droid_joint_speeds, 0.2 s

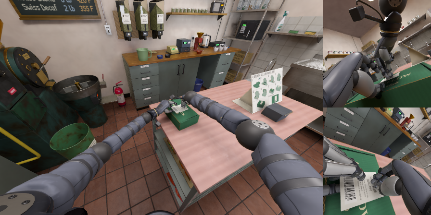R joints 80 2 -92 42 49 -46 53, 772 2 90, 18 2 -98, 98 10 18, 0, tips 16 49 122, 24 52 125, 6 48 124, -10 41 57, -22 41 52. L joints 43 20 -44 58 -16 27 65, 729 62 104, 58 -66 -47, -41 26 -87, 17, tips 15 -24 124, 16 -67 125, 7 -45 68, -10 -41 61, -22 -41 55. Torso joints 650. Base. Camera 132 20 592, 75 17 -64, 23 -97 0

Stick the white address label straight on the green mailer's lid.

[0.00, -0.01, 0.00, -0.01, 0.00, 0.00, -0.01, 1.00, 0.000, 0.000, 0.000, 0.000, 0.000, 0.000, 0.000, 0.000, 0.000, -0.005, 0.005, -0.005, 0.000, 0.000, 0.000, 0.00, 0.00, 0.00, 0.00, 0.00, 0.01, 0.00, 0.69, 0.000, 0.021, -0.001, 0.000, 0.000, 0.000, 0.000, 0.002, 0.011, 0.000, 0.008, 0.011, 0.001, 0.008, 0.017, 0.000, 0.000, 0.000, 0.00]
